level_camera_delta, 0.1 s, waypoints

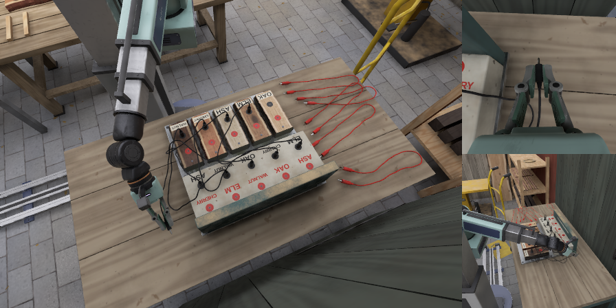R -196 702 98, 35 67 -65, -88 0 -48, 11. Base. Camera 1606, -1 91 41, 100 1 0

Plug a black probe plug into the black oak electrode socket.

R516438531514481508489 B500500500
